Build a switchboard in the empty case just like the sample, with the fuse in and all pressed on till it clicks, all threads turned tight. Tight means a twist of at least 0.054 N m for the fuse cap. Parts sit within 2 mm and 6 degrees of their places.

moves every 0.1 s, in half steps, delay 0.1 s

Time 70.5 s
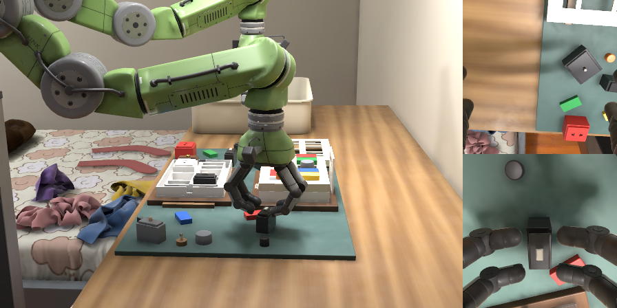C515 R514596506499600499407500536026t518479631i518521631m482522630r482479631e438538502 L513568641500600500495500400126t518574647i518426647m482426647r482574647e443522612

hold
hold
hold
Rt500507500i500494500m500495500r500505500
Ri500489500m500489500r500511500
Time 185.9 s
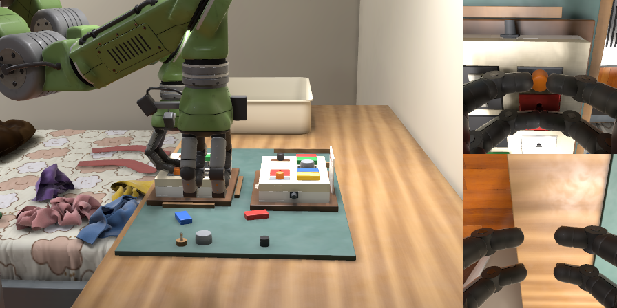C515 R492568452500600500508500600023t518480630i518520630m482520631r482480631e426528486 L473591552500600499401500511009t518512631i518487631m482495630r482505629e409524595

Lt500500499i500501500m500501500r500499500
Lt500501500i500499500m500499500r500501500
Lt500502500i500498500m500499500r500501500
Lt500502499i500498499m500499499r500501499
Lt500503499i500498499m500498499r500502499
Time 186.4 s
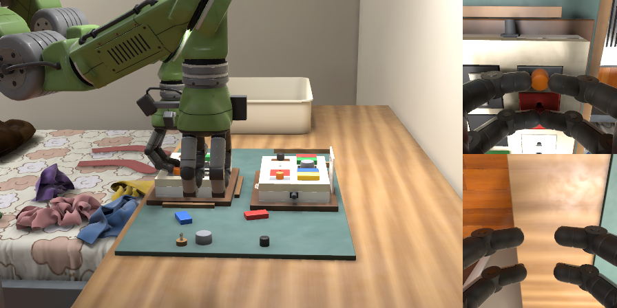C515 R492568452500600500508500600023t518480630i518520630m482520631r482480631e426528486 L473590552500600499401500511012t518514631i518485632m482493631r482507630e409524595

Lt500507500i500493500m500489500r500510500
Lt501504501i500495500r500510501
Lt501502500i500498500m500491501
hold
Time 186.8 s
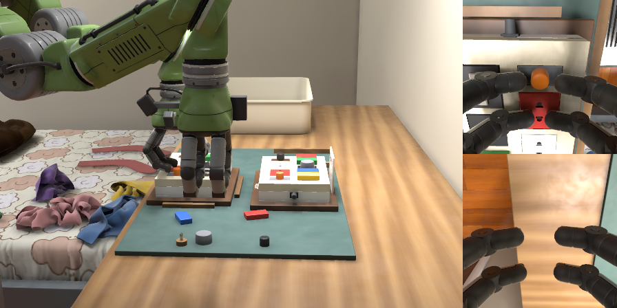C515 R492568452500600500508500600023t518480630i518520630m482520631r482480631e427528486 L473590552500600499401500511023t518519631i518480631m482486630r482514630e409524595

hold
Lt500499500r500501500
hold
L498502500
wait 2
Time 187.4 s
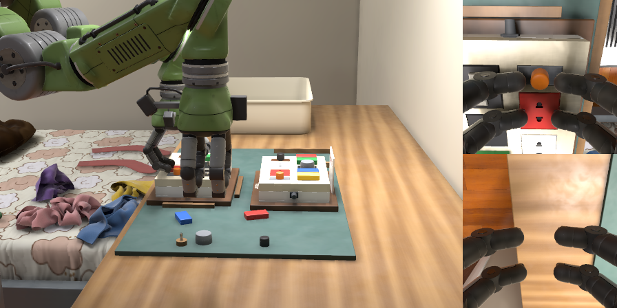C515 R492568452500600500508500600023t518480630i518520630m482520631r482480631e426528486 L473591552500600499401500511022t519518631i518481631m482482631r482518631e409524595

hold
L498486502t500504500i500497500m500496500r500504500
L498468502
L501442506500498500500r500503500
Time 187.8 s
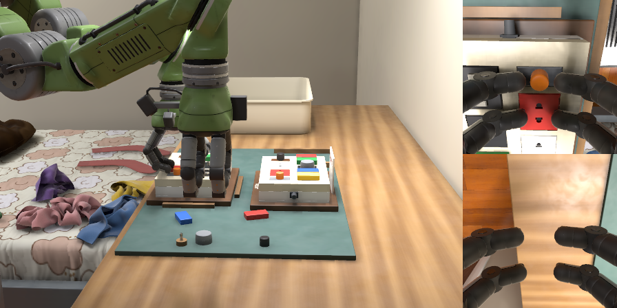C515 R492568452500600500508500600023t518480630i518520630m482520631r482480631e426528486 L473590552500600499401500511023t519519631i518480631m482481631r482519631e408523595

L504424516500494500500e502484500
Re502500500 L515436543500486500500e502500504
Re502498500 L526460571500476502500e503508508
L535482593502470502500e503502508
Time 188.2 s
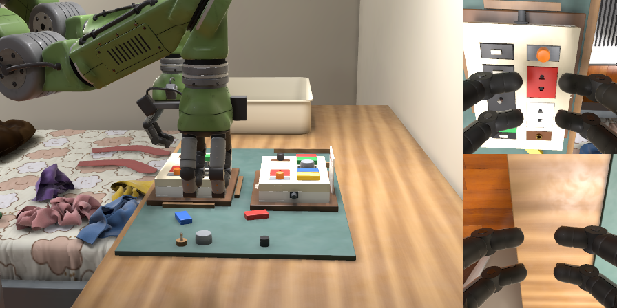C515 R492568452500600500508500600023t518480630i518520630m482520631r482480631e427528486 L475577556501600499400501506028t519522631i518478631m482478631r482522631e408521596

L537492598502466500500e505500507
Re500498500 L537498598502466500500e509502507
L537500598502466500500
L537500598502468500500
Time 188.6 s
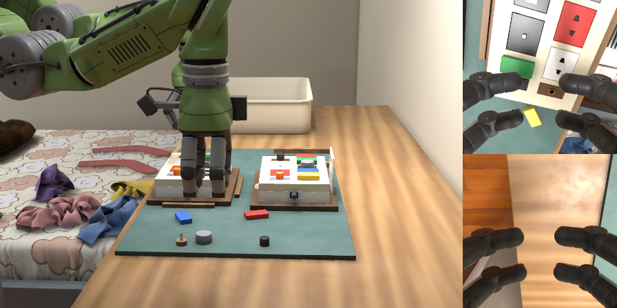C515 R492568452500600500508500600023t518480630i518520630m482520631r482480631e426528486 L482575575500600499401500483028t519522631i518478631m482478631r482522631e409522598

L537500596502468500500
L537500592502468500500
L534500587502470500500
L524498568502478500500
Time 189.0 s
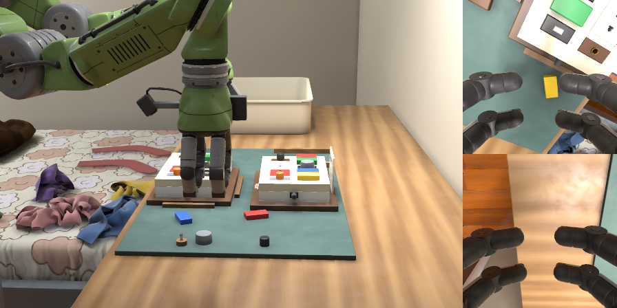C515 R492568452500600500508500600023t518480630i518520630m482520631r482480631e426527486 L490575595500600499408499461028t519522631i518478631m482478631r482522631e414521599

L515498545502484498500
L506500521
hold
L498498500502500500500
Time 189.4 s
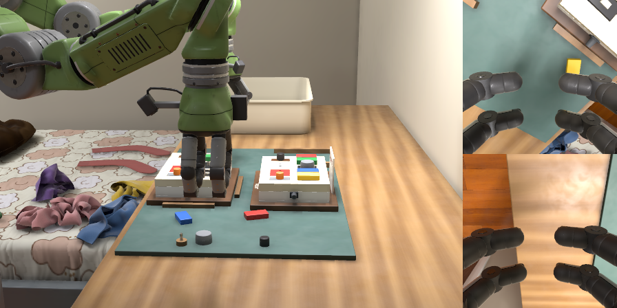C515 R492568452500600500508500600023t518480630i518520630m482520631r482480631e426527486 L494575605500600499414500450028t519522631i518478631m482478631r482522631e417521601

hold
hold
hold
B491500500
